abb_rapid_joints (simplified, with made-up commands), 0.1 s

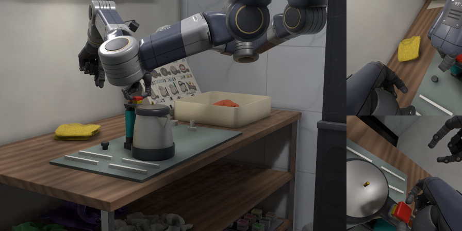R joints 22 70 -76 77 74 -61 -28, 561 9 179, 17 -5 -98, 28 96 0, 21, tips 16 22 107, 17 71 108, 6 44 65, -10 42 58, -22 41 53. L joints 40 74 -67 84 68 -73 4, 590 154 252, -1 0 -100, -84 54 1, 13, tips 15 -27 125, 15 -67 126, 6 -43 74, -10 -41 65, -22 -39 60. Torso joints 673. Base. Camera -445 1311 456, 54 -82 -20, -83 -55 -1
T_ROB_R: MoveAbsJ [22.5,70.1,-76.4,77.3,74.1,-60.5,-27.7], v10, fine, tool0;
T_ROB_R: g_MoveTo 20.8;
T_ROB_R: Set_thumb [16.2,22.0,106.7];
T_ROB_R: Set_index [16.7,71.2,107.9];
T_ROB_R: Set_middle [6.4,44.5,65.5];
T_ROB_R: Set_ring [-10.0,42.2,57.6];
T_ROB_R: Set_little [-21.5,40.8,52.5];
T_ROB_L: MoveAbsJ [40.1,73.9,-67.0,83.6,67.5,-73.4,4.0], v10, fine, tool0;
T_ROB_L: g_MoveTo 13.3;
T_ROB_L: Set_thumb [14.9,-26.6,124.8];
T_ROB_L: Set_index [15.3,-66.9,125.7];
T_ROB_L: Set_middle [5.9,-42.9,73.6];
T_ROB_L: Set_ring [-9.9,-40.6,65.4];
T_ROB_L: Set_little [-21.6,-38.8,59.8];
Set_torso [673.4];
Set_base [0.0,0.0,0.0];

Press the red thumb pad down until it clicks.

T_ROB_R: MoveAbsJ [22.3,70.4,-76.1,77.4,74.2,-60.9,-27.5], v20, fine, tool0;
T_ROB_R: g_MoveTo 21.1;
T_ROB_R: Set_thumb [16.1,21.6,106.7];
T_ROB_R: Set_index [16.2,71.3,107.9];
T_ROB_R: Set_middle [6.4,44.5,71.5];
T_ROB_R: Set_ring [-10.0,40.3,63.1];
T_ROB_R: Set_little [-21.5,39.7,57.5];
T_ROB_L: g_MoveTo 13.6;
T_ROB_L: Set_thumb [15.5,-26.2,124.1];
T_ROB_L: Set_index [15.2,-66.6,125.6];
T_ROB_L: Set_middle [5.8,-43.1,73.8];
T_ROB_L: Set_ring [-9.9,-40.6,65.3];
T_ROB_L: Set_little [-21.4,-38.8,59.8];
Set_base [0.0,0.1,0.0];
